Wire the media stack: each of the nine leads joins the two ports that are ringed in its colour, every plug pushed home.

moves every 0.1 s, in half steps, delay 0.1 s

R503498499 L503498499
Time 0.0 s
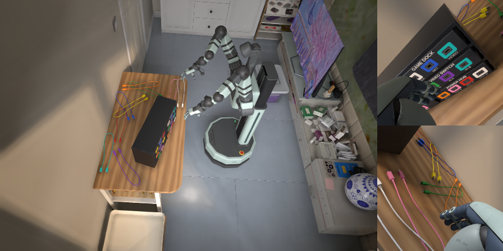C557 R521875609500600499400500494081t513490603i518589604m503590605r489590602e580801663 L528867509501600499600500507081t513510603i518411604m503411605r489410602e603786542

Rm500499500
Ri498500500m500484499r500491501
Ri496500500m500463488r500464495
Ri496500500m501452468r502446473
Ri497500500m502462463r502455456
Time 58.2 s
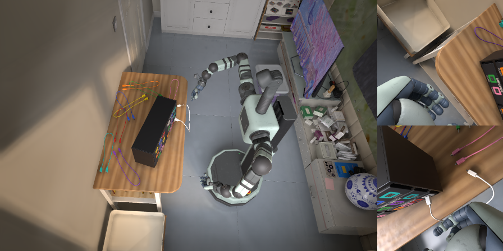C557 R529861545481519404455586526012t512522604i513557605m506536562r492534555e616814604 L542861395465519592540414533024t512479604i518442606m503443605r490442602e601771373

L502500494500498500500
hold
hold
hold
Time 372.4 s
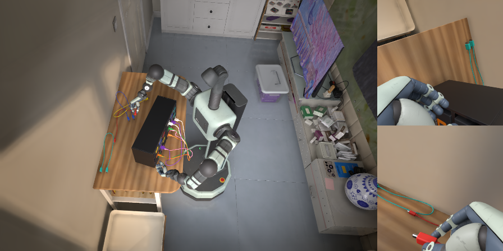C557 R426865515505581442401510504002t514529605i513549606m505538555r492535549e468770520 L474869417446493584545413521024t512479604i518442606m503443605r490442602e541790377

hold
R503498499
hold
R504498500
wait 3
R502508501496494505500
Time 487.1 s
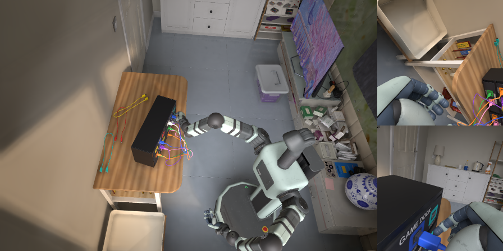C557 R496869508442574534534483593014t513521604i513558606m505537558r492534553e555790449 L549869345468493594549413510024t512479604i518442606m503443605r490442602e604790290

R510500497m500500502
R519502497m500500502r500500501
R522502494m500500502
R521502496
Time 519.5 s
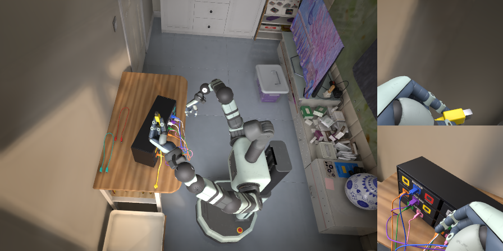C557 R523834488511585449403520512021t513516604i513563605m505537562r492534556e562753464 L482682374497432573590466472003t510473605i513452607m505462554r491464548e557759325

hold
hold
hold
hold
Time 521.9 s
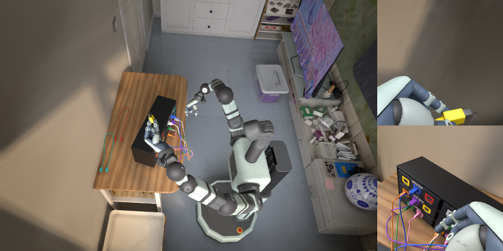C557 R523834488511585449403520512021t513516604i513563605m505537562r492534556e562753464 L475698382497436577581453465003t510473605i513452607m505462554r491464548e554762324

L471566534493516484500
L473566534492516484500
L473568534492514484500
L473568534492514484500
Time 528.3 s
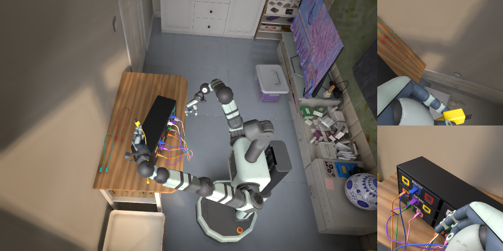C557 R523834488511585449403520512021t513516604i513563605m505537562r492534556e562753464 L457741404506451587547424454003t510473605i513452607m505462554r491464548e533781349

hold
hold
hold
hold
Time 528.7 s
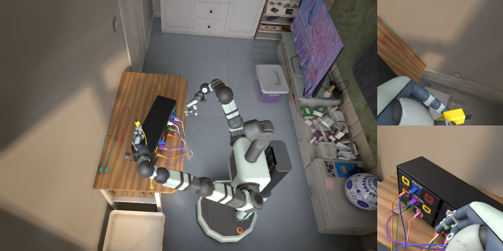C557 R523834488511585449403520512021t513516604i513563605m505537562r492534556e562753464 L457741404506451587547424454003t510473605i513452607m505462554r491464548e533781349

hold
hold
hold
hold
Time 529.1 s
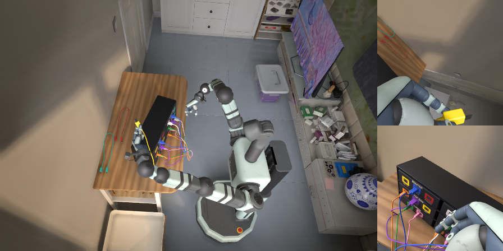C557 R523834488511585449403520512021t513516604i513563605m505537562r492534556e562753464 L457741404506451587547424454003t510473605i513452607m505462554r491464548e533781349

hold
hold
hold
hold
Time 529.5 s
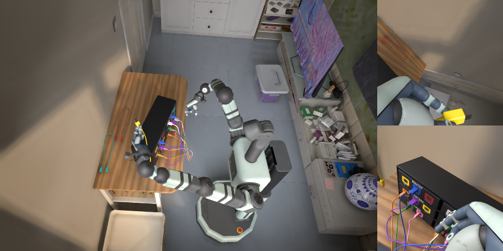C557 R523834488511585449403520512021t513516604i513563605m505537562r492534555e562753464 L457741404506451587547424454003t510473605i513452607m505462554r491464548e533781349

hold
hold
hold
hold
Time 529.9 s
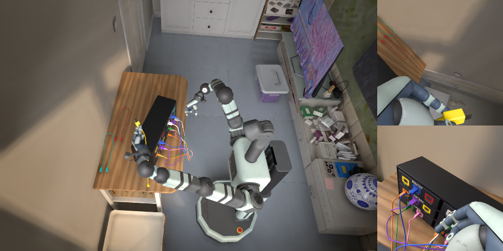C557 R523834488511585449403520512021t513516604i513563605m505537562r492534556e562753464 L457741404506451587547424454003t510473605i513452607m505462554r491464548e533781349

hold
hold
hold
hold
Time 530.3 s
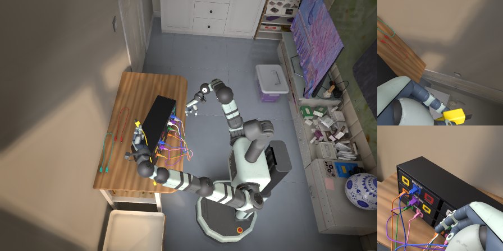C557 R523834488511585449403520512021t513516604i513563605m505537562r492534556e562753464 L457741404506451587547424454003t510473605i513452607m505462554r491464548e533781349

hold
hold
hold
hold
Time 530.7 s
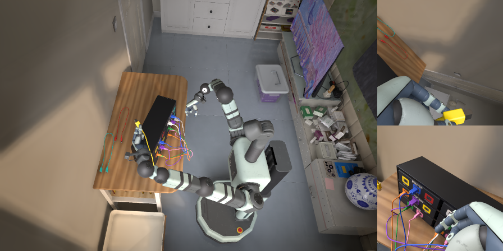C557 R523834488511585449403520512021t513516604i513563605m505537562r492534556e562753464 L457741404506451587547424454003t510473605i513452607m505462554r491464548e533781349

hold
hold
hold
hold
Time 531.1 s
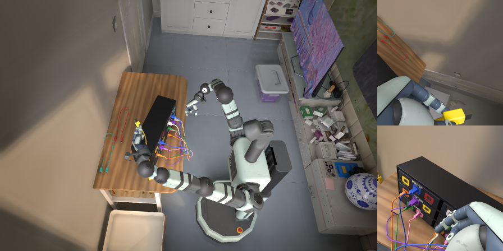C557 R523834488511585449403520512021t513516604i513563605m505537562r492534556e562753464 L457741404506451587547424454003t510473605i513452607m505462554r491464548e533781349

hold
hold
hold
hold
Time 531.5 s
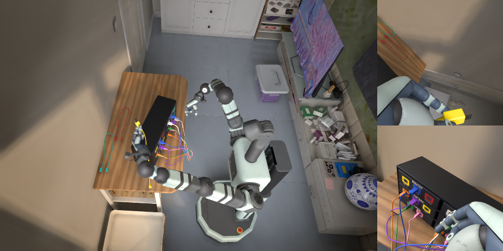C557 R523834488511585449403520512021t513516604i513563605m505537562r492534556e562753464 L457741404506451587547424454003t510473605i513452607m505462554r491464548e533781349

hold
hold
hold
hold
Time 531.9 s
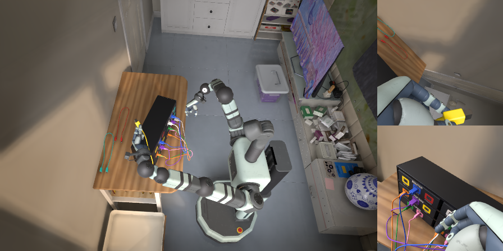C557 R523834488511585449403520512021t513516604i513563605m505537562r492534556e562753464 L457741404506451587547424454003t510473605i513452607m505462554r491464548e533781349

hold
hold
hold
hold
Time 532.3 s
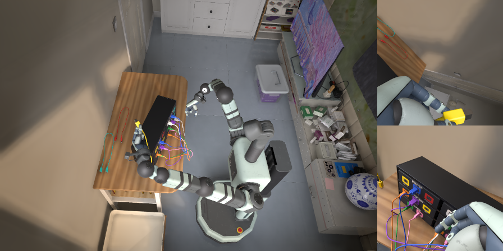C557 R523834488511585449403520512021t513516604i513563605m505537562r492534556e562753464 L457741404506451587547424454003t510473605i513452607m505462554r491464548e533781349

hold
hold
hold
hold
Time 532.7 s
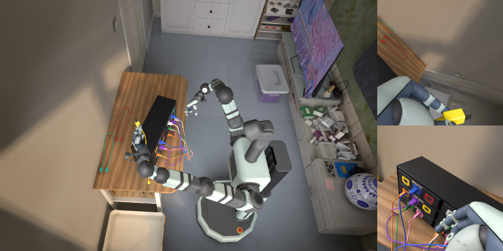C557 R523834488511585449403520512021t513516604i513563605m505537562r492534556e562753464 L457741404506451587547424454003t510473605i513452607m505462554r491464548e533781349

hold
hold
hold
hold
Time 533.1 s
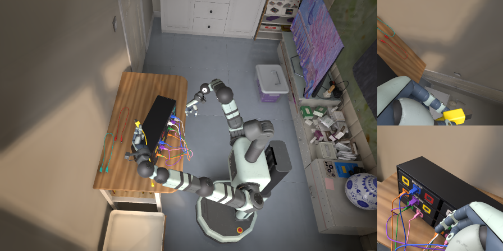C557 R523834488511585449403520512021t513516604i513563605m505537562r492534556e562753464 L457741404506451587547424454003t510473605i513452607m505462554r491464548e533781349

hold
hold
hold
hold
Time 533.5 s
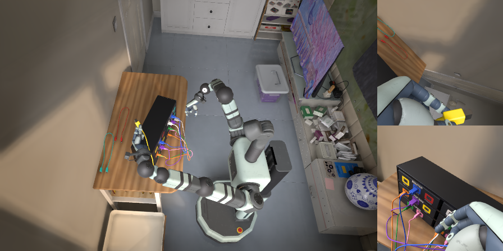C557 R523834488511585449403520512021t513516604i513563605m505537562r492534556e562753464 L457741404506451587547424454003t510473605i513452607m505462554r491464548e533781349

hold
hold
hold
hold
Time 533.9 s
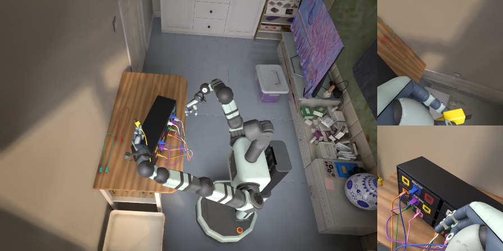C557 R523834488511585449403520512021t513516604i513563605m505537562r492534556e562753464 L457741404506451587547424454003t510473605i513452607m505462554r491464548e533781349

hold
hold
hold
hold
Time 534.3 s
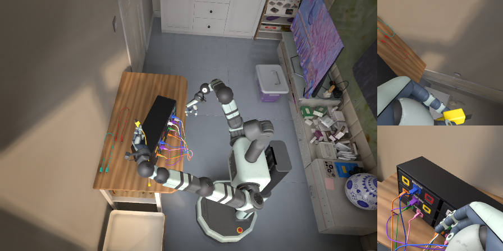C557 R523834488511585449403520512021t513516604i513563605m505537562r492534556e562753464 L457741404506451587547424454003t510473605i513452607m505462554r491464548e533781349

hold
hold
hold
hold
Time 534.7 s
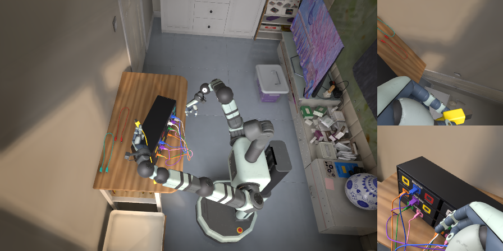C557 R523834488511585449403520512021t513516604i513563605m505537562r492534556e562753464 L457741404506451587547424454003t510473605i513452607m505462554r491464548e533781349

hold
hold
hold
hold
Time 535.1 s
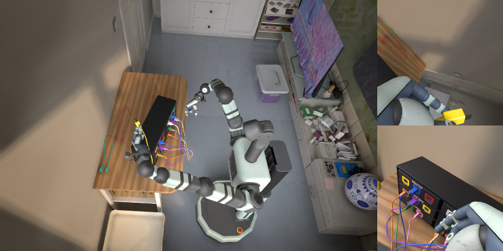C557 R523834488511585449403520512021t513516604i513563605m505537562r492534556e562753464 L457741404506451587547424454003t510473605i513452607m505462554r491464548e533781349

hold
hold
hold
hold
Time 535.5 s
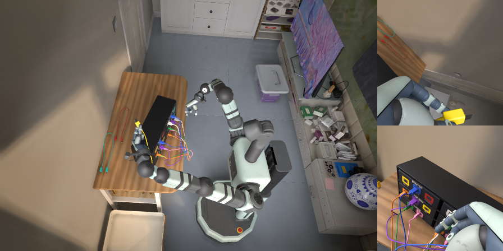C557 R523834488511585449403520512021t513516604i513563605m505537562r492534556e562753464 L457741404506451587547424454003t510473605i513452607m505462554r491464548e533781349

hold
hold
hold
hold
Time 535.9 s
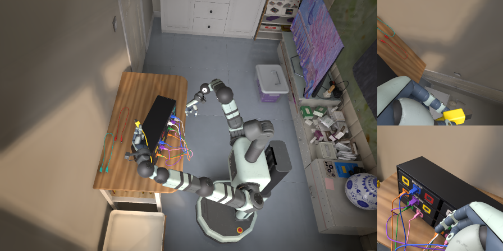C557 R523834488511585449403520512021t513516604i513563605m505537562r492534556e562753464 L457741404506451587547424454003t510473605i513452607m505462554r491464548e533781349

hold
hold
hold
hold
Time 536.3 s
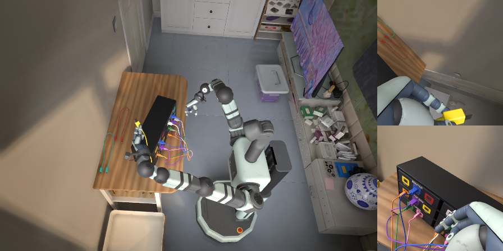C557 R523834488511585449403520512021t513516604i513563605m505537562r492534556e562753464 L457741404506451587547424454003t510473605i513452607m505462554r491464548e533781349

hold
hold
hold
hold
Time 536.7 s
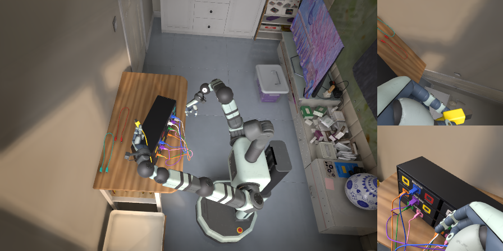C557 R523834488511585449403520512021t513516604i513563605m505537562r492534556e562753464 L457741404506451587547424454003t510473605i513452607m505462554r491464548e533781349

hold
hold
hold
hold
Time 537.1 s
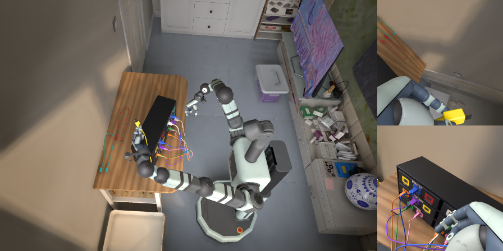C557 R523834488511585449403520512021t513516604i513563605m505537562r492534556e562753464 L457741404506451587547424454003t510473605i513452607m505462554r491464548e533781349

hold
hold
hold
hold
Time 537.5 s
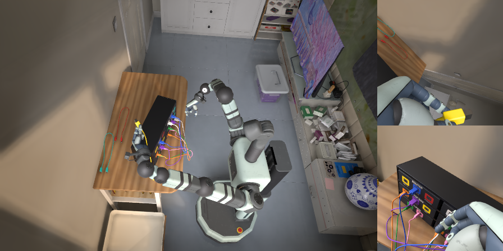C557 R523834488511585449403520512021t513516604i513563605m505537562r492534556e562753464 L457741404506451587547424454003t510473605i513452607m505462554r491464548e533781349

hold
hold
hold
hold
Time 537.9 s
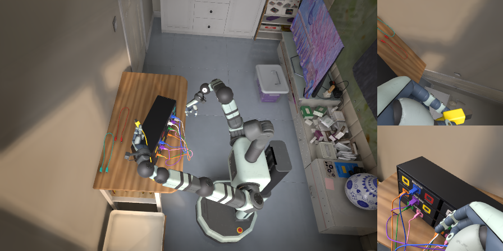C557 R523834488511585449403520512021t513516604i513563605m505537562r492534556e562753464 L457741404506451587547424454003t510473605i513452607m505462554r491464548e533781349

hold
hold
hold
L503500497502496501500e502494453
L504504495502490501500e511488408
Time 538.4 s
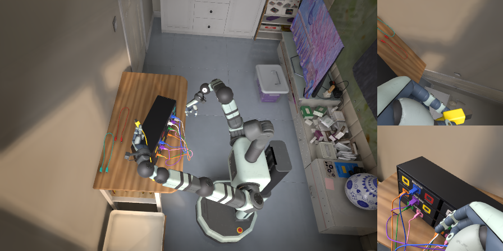C557 R523834488511585449403520512021t513516604i513563605m505537562r492534556e562753464 L457741405505451587547424454003t510473605i513452607m505462554r491464548e533781349

L512510487502482501500t503487497i502513496
L513516488501476498500t504485496i503515495
L512522492499472497500t503487497i502513496
L512526498499472497500
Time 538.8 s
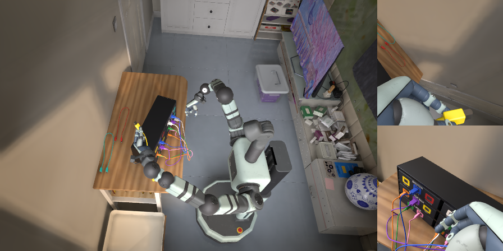C557 R523834487511585449403520512021t513516604i513563605m505537562r492534556e562753464 L457744402492450586553425461003t510473606i514452607m505462554r491464548e538778328

L510528502497476497500
L510530502496480494500
L514530503496484494500
L517528507498488495500
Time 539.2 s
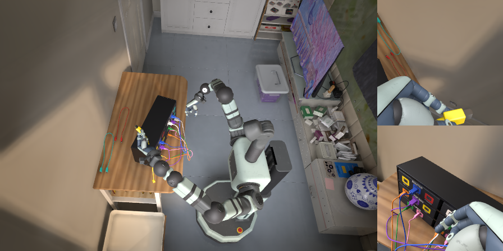C557 R523834488511585449403520512021t513516604i513563605m505537562r492534556e562753464 L458751402476452584557422473004t510474606i513453607m505462554r491464548e543775319

L520526510499492493500
L523524513498494495500
L524524516498496495500
L525524519498498495500
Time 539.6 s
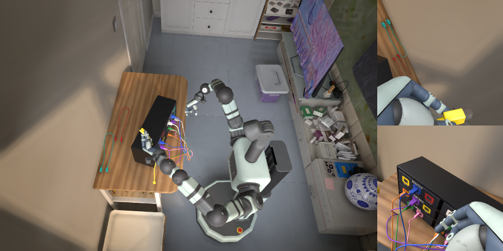C557 R523834488511585449403520512021t513516604i513563605m505537562r492534556e562753464 L462757405468455583555420478004t510474606i513453607m505462554r491464548e546774316

L527524519
L529524520500500496500
L530524521498500495500
L531526524
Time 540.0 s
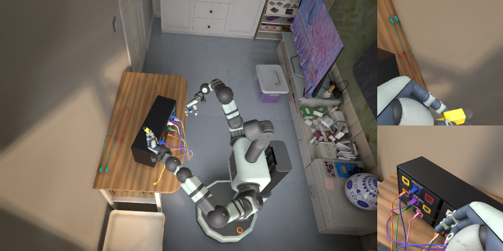C557 R523834488511585449403520512021t513516604i513563605m505537562r492534556e562753464 L468763410466457584552417479004t510474606i513453607m505462554r491464548e547773314

L533528524499500497500
L535530525498502495500
L538530528498502495500
L540530529500502496500
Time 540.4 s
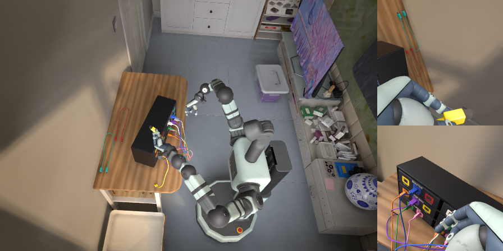C557 R523834488511585449403520512021t513516604i513563605m505537562r492534556e562753464 L474769415465459585550416480004t510474606i513453607m505462554r491464548e547773314

L542534530500502496500
L544538531498504495500
L545540533497504497500
L545542533497504497500
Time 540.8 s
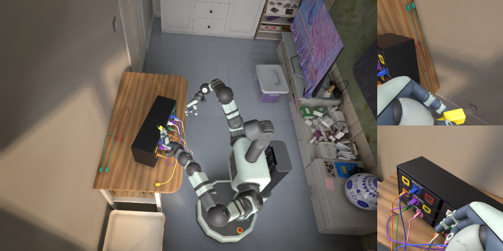C557 R523834488511585449403520512021t513516604i513563605m505537562r492534556e562753464 L483777422466462586547414480004t510474606i513453607m505462554r491464548e547773315

L547546534498504495500
L545546533500504496500
L529530520
hold
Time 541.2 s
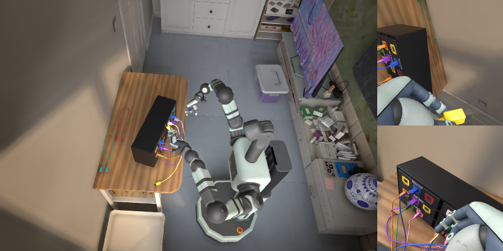C557 R523834488511585449403520512021t513516604i513563605m505537562r492534556e562753464 L492787429467463587544412480004t510474606i513453607m505462554r491464548e545773318

hold
hold
hold
hold
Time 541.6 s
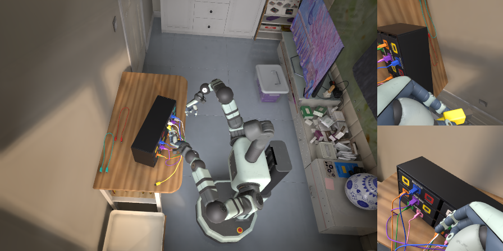C557 R523834488511585449403520512021t513516604i513563605m505537562r492534556e562753464 L492788429467463587544412480004t510474606i513453607m505462554r491464548e545773319

L503500497
L504500495
hold
hold
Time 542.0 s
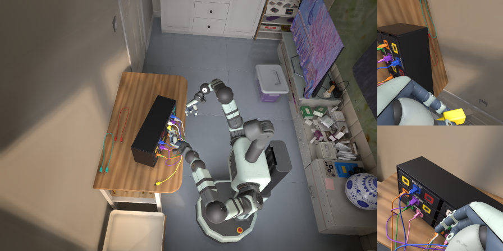C557 R523834488511585449403520512021t513516604i513563605m505537562r492534555e562753464 L493788429467463587544412480004t510474606i513453607m505462554r491464548e545773318

hold
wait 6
L508508501498502499500
L514520503499502497500e491512501
L523538507499502497500
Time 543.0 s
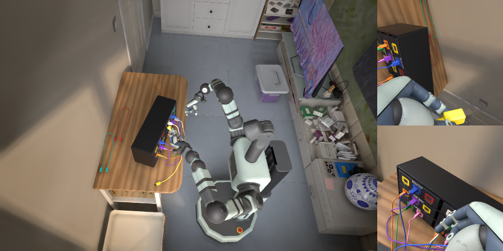C557 R523834488511585449403520512021t513516604i513563605m505537562r492534556e562753464 L493789429467464587543412480004t510474606i513453607m505462554r491464548e545773318

L530554510499502497500
L536570512498502495500
L538582513496502494500
L534588512495502491500
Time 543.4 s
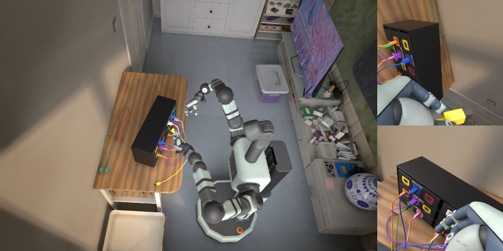C557 R523834488511585449403520512021t513516604i513563605m505537562r492534556e562753464 L500803432468466588540410480004t510474606i513453607m505462554r491464548e540778321

L527590509496502490500
L519592506495500485500
L510592502496498483500
L500594500496496483500
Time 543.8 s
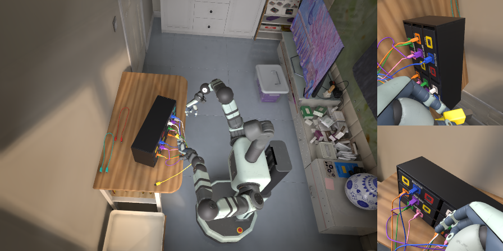C557 R523834488511585449403520512021t513516604i513563605m505537562r492534556e562753464 L504820434466472590533407483004t510474606i513453607m505462554r491464548e536783324

L493594497495494481500
L482590497496494477500
L473586498497494475500
L463584500497494475500
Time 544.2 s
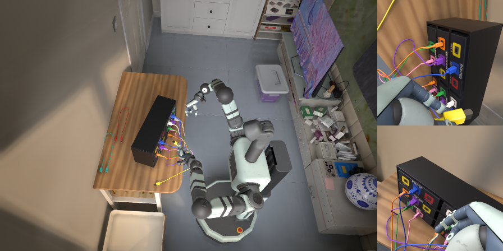C557 R523834488511585449403520512021t513516604i513563605m505537562r492534555e562753464 L501843434458481589516402487004t510474606i513453607m505462554r491464548e529796328

L454576501498494473500
L451570504500496474500
L452564507499496476500
L459556510500496478500
